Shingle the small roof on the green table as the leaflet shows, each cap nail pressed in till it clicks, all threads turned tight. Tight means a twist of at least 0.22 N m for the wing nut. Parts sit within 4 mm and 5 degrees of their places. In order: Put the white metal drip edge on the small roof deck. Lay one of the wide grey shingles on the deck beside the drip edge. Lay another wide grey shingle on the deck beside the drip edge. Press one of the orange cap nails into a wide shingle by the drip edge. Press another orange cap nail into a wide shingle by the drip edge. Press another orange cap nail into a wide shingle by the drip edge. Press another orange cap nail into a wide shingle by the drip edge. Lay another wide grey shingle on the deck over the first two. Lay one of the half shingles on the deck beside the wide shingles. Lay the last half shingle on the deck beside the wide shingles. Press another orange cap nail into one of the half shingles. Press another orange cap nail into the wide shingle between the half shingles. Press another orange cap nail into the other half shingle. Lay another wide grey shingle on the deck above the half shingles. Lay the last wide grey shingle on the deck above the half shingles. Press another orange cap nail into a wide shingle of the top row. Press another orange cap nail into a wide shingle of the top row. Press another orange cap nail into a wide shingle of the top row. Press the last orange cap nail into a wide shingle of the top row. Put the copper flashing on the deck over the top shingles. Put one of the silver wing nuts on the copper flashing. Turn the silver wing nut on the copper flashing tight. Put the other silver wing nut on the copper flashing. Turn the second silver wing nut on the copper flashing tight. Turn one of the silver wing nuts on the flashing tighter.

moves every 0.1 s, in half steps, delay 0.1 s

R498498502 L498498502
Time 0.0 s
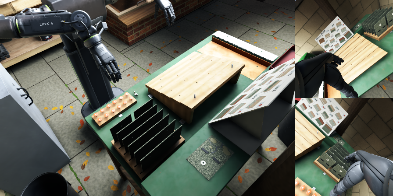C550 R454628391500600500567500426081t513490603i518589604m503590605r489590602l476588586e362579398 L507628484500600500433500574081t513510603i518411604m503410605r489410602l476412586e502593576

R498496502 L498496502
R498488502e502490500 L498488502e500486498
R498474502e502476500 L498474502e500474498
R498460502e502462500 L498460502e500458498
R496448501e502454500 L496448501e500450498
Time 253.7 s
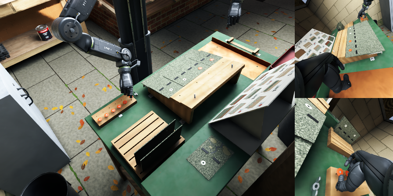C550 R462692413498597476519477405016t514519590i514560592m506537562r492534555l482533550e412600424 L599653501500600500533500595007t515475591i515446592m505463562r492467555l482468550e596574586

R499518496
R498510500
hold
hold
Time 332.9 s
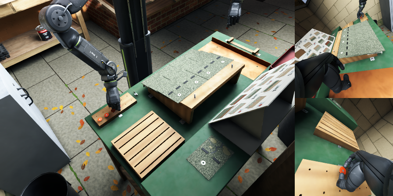C550 R448695399500600500519500402009t514524590i515553591m505537559r492534553l482533548e407585420 L599653501500600500533500595007t515475591i515446592m505463562r492467555l482468550e596574586

R498484502r500500498l500500498
R498474502m500500497r500500498l500500498
R502460502
R505446503
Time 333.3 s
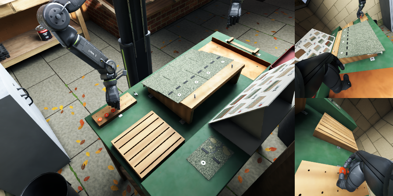C550 R448690399500600500519500402008t514524591i515553592m505537555r492533550l482533545e405583420 L599653501500600500533500595007t515475591i515446592m505463562r492467555l482468550e596574586

R530434513500498500500r500501499l500501499
R558430525500492500500
R588440536498482500500
R607454543496472499500t501504498i501496498r500501499
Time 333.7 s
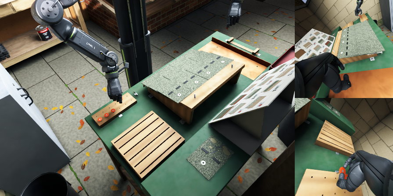C550 R458679403500600499525499403008t514524591i515553592m505537555r492534550l482534545e402578421 L599653502500600500533500595007t515475591i515446592m505463562r492467555l482468550e596574586

R617468547496464499500e542526477
R620476550494460499500e554530471
R622480550494458499500e565532467
R624482552494458501500
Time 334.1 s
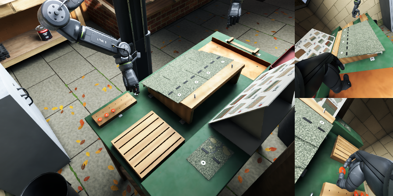C550 R478675411500600496546496411008t515524590i515553592m505537555r492535549l482534544e410583417 L599653501500600500533500595007t515475591i515446592m505463562r492467555l482468550e596574586

R624480550494458501500
R624480552494458499500
R622480552494458499500
R622482550494458499500e591526477
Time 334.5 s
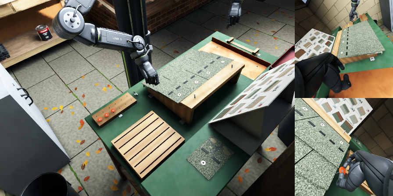C550 R497672419501600493564494424008t515524590i515553592m505537555r492535549l482534544e423589412 L599653501500600500533500595007t515475591i515446592m505463562r492467555l482468550e596574586

R622482550494456499500e599518477
R622482550494456499500
R622480550494458499500
R622480550494458501500
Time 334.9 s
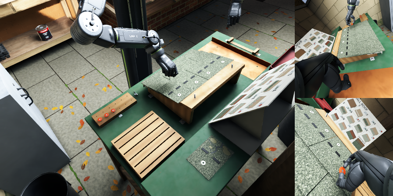C550 R518670427503599490581491442008t515524590i515553592m505537555r492535549l482534544e440592409 L599653501500600500533500595007t515475591i515446592m505463562r492467555l482468550e596574586

R622480552496458501500e610502496
R622480550494458499500e613494499
R622480550494458499500
R620480550494458499500
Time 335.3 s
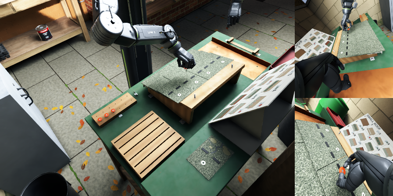C550 R539667435506599487593490464008t515524590i515553592m505537555r492535549l482534544e459592409 L599653502500600500533500595007t515475591i515446592m505463562r492467555l482468550e596574586

R620480550496458499500e609482516
R620478550496458499500e610476523
R621478548494458499500e610470529
R620480550494458499500e609468537
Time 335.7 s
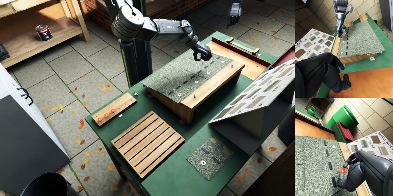C550 R563663445509599486599490492008t515524590i515553592m505537555r492535549l482534544e478589412 L600653502500600500533500595007t515475591i515446592m505463562r492467555l482468550e596574586

R615488546494462499500
R606496540496466499500
R588508530498476498500
R563520520498486498500
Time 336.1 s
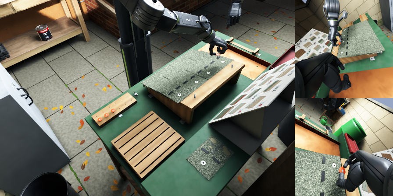C550 R579663451511598486599490510008t515524590i515553591m505537555r492535549l482534544e494585420 L600653502500600500533500595007t515475591i515446592m505463562r492467555l482468550e596574586

R537522510
R516520504
R504512499
Ri500499500
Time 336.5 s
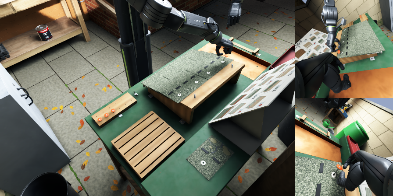C550 R585666452512598486599490512003t515527589i516549590m505537555r492535549l482534544e498588425 L600653502500600500533500595007t515475591i515446592m505463562r492467555l482468550e596574586

R498500500t499499502i499503502m500500507r500499507l500499506
Rm500500505r500499504l500499503
Rt499499501m500500505
Rr500500502l500500501
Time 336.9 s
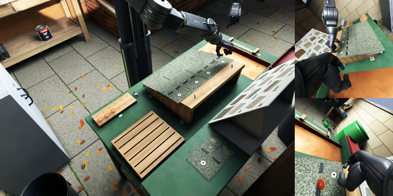C550 R585666452512598485599489512005t515527590i515552592m505536560r492534553l482533548e498588425 L600653502500600500533500595007t515475591i515446592m505463562r492467555l482468550e596574586

Rm500500502
hold
Rl501500501
hold
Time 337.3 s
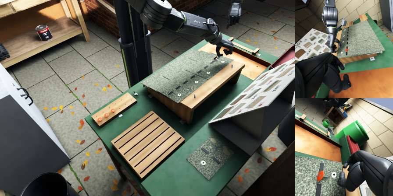C550 R585666452512598486599489512005t514527590i515552592m506536562r492534555l482533549e498588425 L600653502500600500533500595007t515475591i515446592m505463562r492467555l482468550e596574586

hold
hold
hold
hold
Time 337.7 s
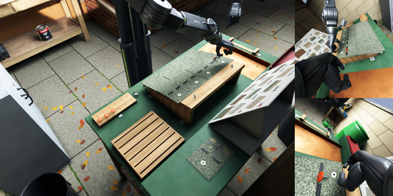C550 R585666452512598485599489512005t514527590i515552592m506536562r492534555l483533550e498588425 L600653502500600500533500595007t515475591i515446592m505463562r492467555l482468550e596574586

hold
hold
hold
R495488503t500498500i500503500 Li500501499
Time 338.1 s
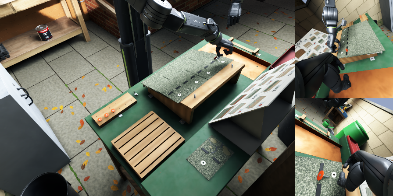C550 R585666452512598485599489512005t514527590i515552592m506536562r492534555l483533550e498588425 L600653502500600500533500595007t515475591i515446592m505463562r492467555l482468550e596574586

R493474505t499494501i499506500
R485456505502502498500
R474444504507506497500t500496500
R455446500515512497500 L496498499
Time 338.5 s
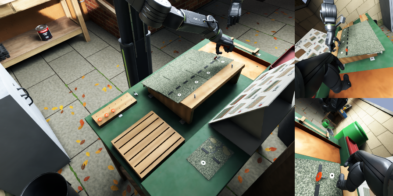C550 R583661453513598486599488510013t514521591i514558592m506536562r492534555l483533550e496585422 L600653502500600500533500595007t515475591i515447591m505463562r492467555l482468550e596574586

R439456497522520495500 L493498494500502500500
R424470491528526492500e420510453 L487500483502508500500
R415478487533528491500e405524456 L479504467504516501500
R411482486535530491500e398528463 L466508443505526503500
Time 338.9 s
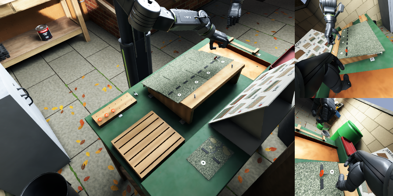C550 R570654452516599501598484493014t514521590i514558592m506536562r492534555l483533550e484586414 L598654498499600501538499593007t515475591i515447591m505463562r492467555l482468550e596576584

R411486486535530491500e390534469 L455510424505534505500
R411486486535532491500e388532477 L448512411505540505500
R411488486535532489500e387530485 L445512406507542506500
R408486488535530489500 L443512405507544506500
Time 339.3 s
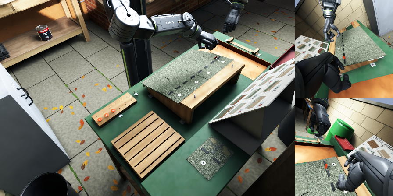C550 R558652450522596515595482474014t514521590i514558592m506536562r492534555l483533550e465591409 L591656486496600505555498583007t515475591i515447591m505463562r492467555l482468550e600587571

R408486488535530489500 L443512405507544506500
R408488490535530489500 L443514405507544506500
R408488490537532490500 L445514406507542504500
R408488488537532492500 L453522416505538503500
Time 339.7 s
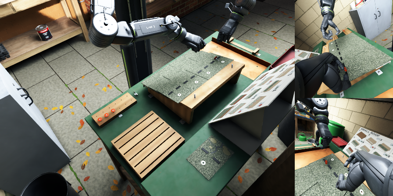C550 R543649449532590529587484454014t514521590i514558592m506536562r492534555l483533550e445595410 L582659470495599511575497566007t515475591i515447591m505463562r492467555l482468550e599596550

R408488488535530491500 L463530428503532503500
R410488490535530489500e388488522 L478544450502520502500
R410488492535530489500 L489552469502512500500
R413488493535530491500 L499548487
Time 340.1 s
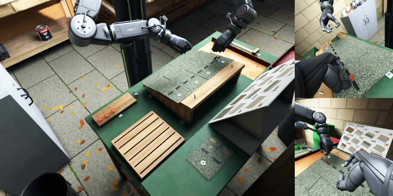C550 R527646446545579541575492435014t514521590i514558592m506536562r492534555l483533550e426594413 L577667459494599514584497554007t515475591i515447591m505463562r492467555l482468550e595601534

R420488492530528492500 L501536494
R436492494524522493500 L502520498
R453494498517516496500
R475496501511508496500
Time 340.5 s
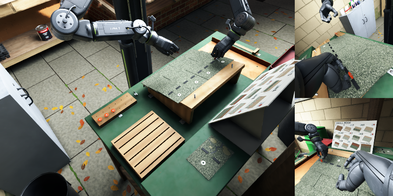C550 R517644445553572546566499425014t514521590i514558592m506536562r492534555l483533550e412590418 L577670458495599514584497553007t515475591i515447591m505463562r492467555l482468550e594603532

hold
hold
hold
R498500502
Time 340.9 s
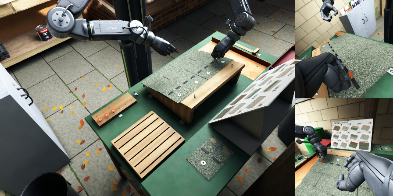C550 R516644445553571546566500425014t514521590i514558592m505536562r492534555l483533550e410589419 L578670458495599514584497553007t515475591i515447591m505463562r492467555l482468550e594603532

hold
hold
hold
L501498504
hold
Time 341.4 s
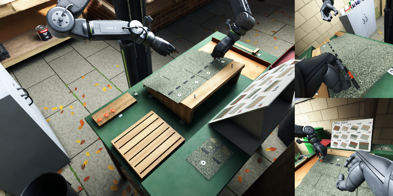C550 R516644445553571546566500425014t514521590i514558592m506536562r492534555l483533550e410589419 L578670458495599514584497553007t515475591i515447591m505463562r492467555l482468550e594603532

hold
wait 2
L502504502
L502510500
L502518498498498502500
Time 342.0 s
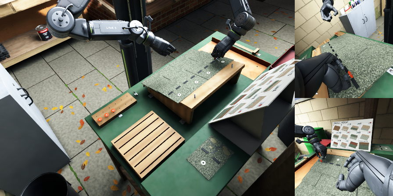C550 R516644445553571546566500425014t514521590i514558592m506536562r492534555l483533550e410589419 L578671458495599514584497554007t515475591i515447591m505463562r492467555l482468550e593604532

L502524498
L502526498
L502526498
L502520498
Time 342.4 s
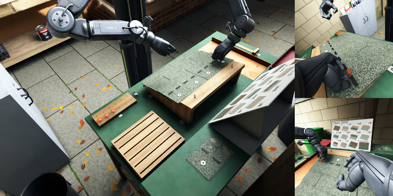C550 R516644445553571546566500425014t514521590i514558592m506536562r492534555l483533550e410589419 L579675458494599513584498554007t515475591i515447591m505463562r492467555l482468550e592606531

L502514498
hold
hold
hold
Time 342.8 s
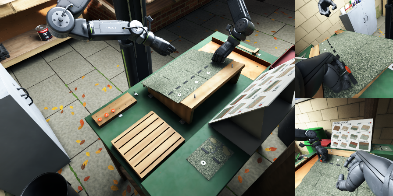C550 R516644445553571546566500425014t514521590i514558592m506536562r492534555l483533550e410589419 L579677457494599513584498554007t515475591i515447591m505463562r492467555l482468550e591606530

Lt499498499i500502500
Lt499496499i500505500
hold
Lt500497500i501505500
Lt500498500i500505500
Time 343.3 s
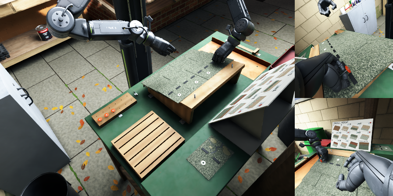C550 R516644445553571546566500425014t514521590i514558592m506536562r492534555l483533550e410589419 L579677457494599513584498554000t514471590i515452592m505463562r492467555l482468550e591606530

Lt500498500i500505500
Lt500497500i500505500
Lt500497500
Lt500496500
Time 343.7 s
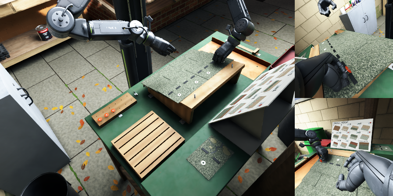C550 R516644445553571546566500425014t514521590i514558592m505536562r492534555l483533550e410589419 L579677457494599513584498554000t514469590i516456592m505463562r492467555l482468550e591606530

Lt500499499i500502498
Lt501497498i501505497m500500498r500499498l500500498
L499496504m500500497r500500497
L497490503t501496498e506490499
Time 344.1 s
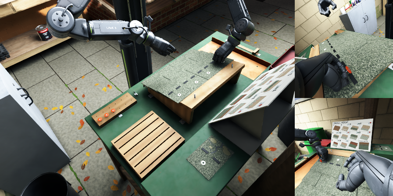C550 R516644445553571546566500425014t514521590i514558592m506536562r492534555l483533550e410589419 L579677457494599513584498554000t515468590i516457591m505463560r492466553l482467548e591606530

L497480505m500500497r500500498l501500498
L494468507r500500498
L492454510m500500497r500500498l500500498
L493446511r500500498
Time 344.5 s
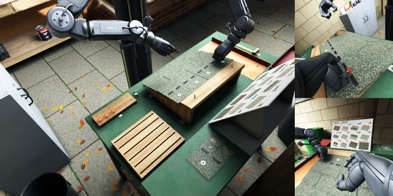C550 R516644445553571546566500425014t514521590i514558592m506536562r492534555l483533550e410589419 L578673458495599513584498554000t515468590i516457591m505463557r492467551l483467546e593604532

L493448511
L494460509m500500498r500499499l500499499
L497476505
hold
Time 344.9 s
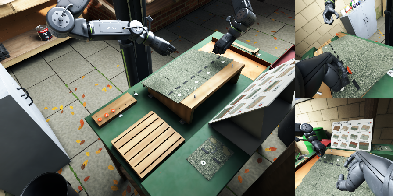C550 R516644445553571546566500425014t514521590i514558592m506536562r492534555l483533550e410589419 L578665459495599513584498554000t515468590i516457591m505463555r492466550l482467545e596601535

hold
R500498502 L498498502r499499499l500499499
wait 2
R499502504500502498500 L495498503500496502500
R500506508499504496500 L489498502501490504500
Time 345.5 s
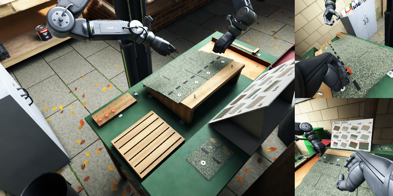C550 R516644445554570546566500424014t514521590i514558592m506536562r492534555l483533550e410589419 L577665459494599513584498555000t515468590i516457591m505463554r491465549l482466544e596601535

R505514513499506494500 L481498502502480509500
R512524519500506492500 L473498500501470513500
R521532525 L467498501500464516500
R528538529 L463496500502460519500
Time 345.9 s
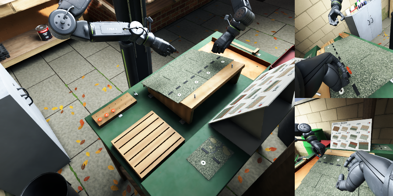C550 R517647447557569545563497423014t514521590i514558592m506536562r492534555l483533550e412595421 L574665459488598513577501564000t515468590i516457591m505463554r491465549l482466544e595602538

R532540530 L459496501501460521500
R533538528 L459496501501458521500
R526530522 L459498501501458521500e499508533
R517520516 L459498501502458519500
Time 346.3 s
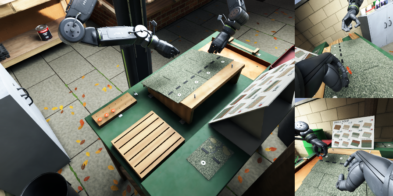C550 R523654452558568545563497422014t514521590i514558592m506536562r492534555l483533550e417603423 L567664459474596509559508581000t515468590i516457591m505463554r491465549l482466544e595604544

R508510508 L459498501502458519500
L459498501502458519500
L459498501501458521500
L459498501501458521500
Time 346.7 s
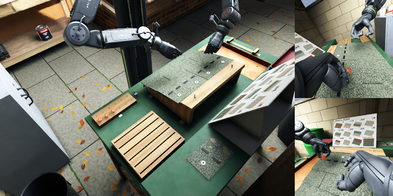C550 R525656453558568545563497422014t514521590i514558592m506536562r492534555l483533550e419605423 L560664458462592503536512593000t515468590i516457591m505463554r491465549l482466544e594605549

L459498501500460518500
L458498503500460518500
L456498503502458519500
L456496503501458521500
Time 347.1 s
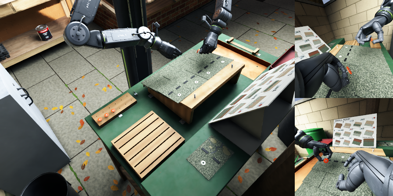C550 R525656453558568545563497422014t514521590i514558592m506536562r492534555l483533550e419605423 L552664458452587491508514599000t515468590i516457591m505463554r491465549l482466544e592607553

L454496502501458521500
L455496500501460521500
L455498500501458521500
L457498501502458519500
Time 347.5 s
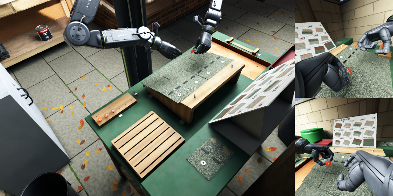C550 R525656453558568545563497422014t514521590i514558592m506536562r492534555l483533550e419605423 L544663457445581480483512598000t515468590i516457591m505463554r491465549l482466544e585615559

L456498503500458518500
L458498503500458518500
L458500503502456519500
L458500503502456519500
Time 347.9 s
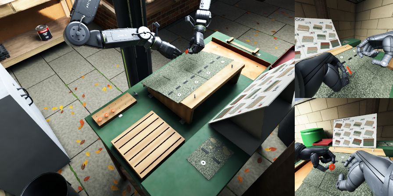C550 R525656453558568545563497422014t514521590i514558592m506536562r492534555l483533550e419605423 L537662457442575467459508591000t515468590i516457592m505463554r491465549l482466544e569626566

L459500501502458519500
L461500501502462517500
L469500501501470513500
L477500503502478509500
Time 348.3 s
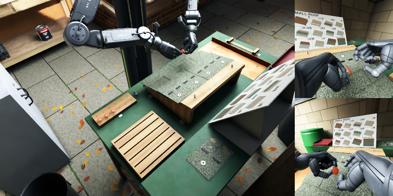C550 R525656453558568545563497422014t514521590i514558592m506536562r492534555l483533550e419605423 L531662456443569456440502580000t515468590i516457592m505463554r491465549l482466544e550633570

hold
L493498503500494502500
L498500502
hold
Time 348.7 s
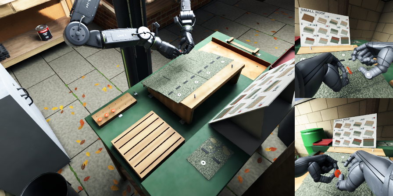C550 R525656453558568545563497422014t514521590i514558592m506536562r492534555l483533550e419605423 L529662456445568452435500576000t515468590i516457592m505463554r491465549l482466544e544634570

hold
hold
R501504506500500498500e506500499
R506510510502500498500e508506502
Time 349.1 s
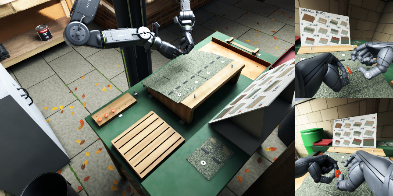C550 R525656453559568545563497422014t514521590i514558592m506536562r492534555l483533550e419605423 L529662456445568452434500575000t515468590i516457592m505463554r491465549l482466544e544634570

R511518513503500497500e513516507
R515522516505500497500
R515520516503500497500
R511514513
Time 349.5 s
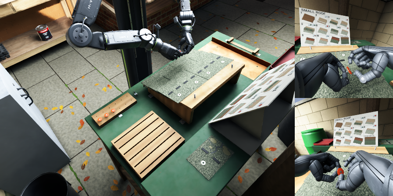C550 R527659455560566546563498422014t514521590i514558592m506536562r492534555l483533550e421608425 L529662456445568452434500576000t515468590i516457592m505463554r491465549l482466544e544634570

R508508508
hold
hold
Rt500503500i500497500
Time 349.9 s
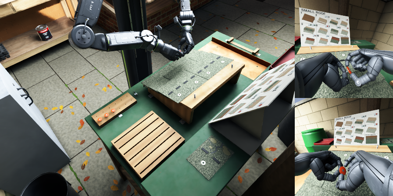C550 R528660456560566546563497422014t514521590i514558592m506536562r492534555l483533550e422609425 L529662456445568452434500576000t515468590i516457592m505463554r491465549l482466544e544634570

Rt500505500i500495500
hold
Rt500500499i500499499
Rt500502499i500498498m500500498r500500498l500500499
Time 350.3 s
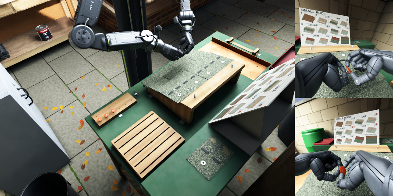C550 R528660456560566546563497422009t514524590i514555592m506536562r492534555l483533550e422609425 L529662456445568452434500576000t515468590i516457592m505463554r491465549l482466544e544634570

Rm500500497l500500498
Rt501503499i501497499r500500497
Rt501503499m500500497l500500498
Rm500500497r500500498l500500498 Lt500495498i501504498
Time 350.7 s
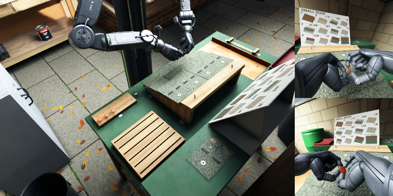C550 R528660456560566546563497422008t515524590i515554591m506537558r492534552l482533547e422609425 L529662456445568452434500576000t515468590i516457592m505463554r491465549l482466544e544634570

Ri500497499r500500498
Rm500500498r500500498l500501498
Rm500501498
hold
